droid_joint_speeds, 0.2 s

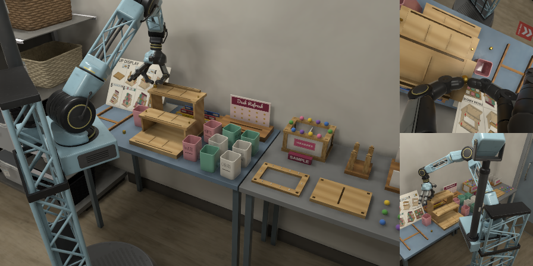R joints -12 45 39 91 -25 70 -78, 567 405 248, -24 -16 -96, -72 69 6, 5, tips 0 -17 158, 30 125 157, 0 12 160, -30 124 157. Torso joints 598. Base. Camera -137 -1249 1020, 43 74 -52, 85 -52 -3

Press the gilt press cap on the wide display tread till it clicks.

[-0.01, 0.03, -0.02, 0.01, -0.02, -0.04, 0.01, 1.00, 0.000, 0.008, -0.001, 0.000, 0.000, 0.000, 0.000, -0.014, 0.000, 0.000, 0.000, 0.000, 0.000, 0.000, 0.000, 0.00]
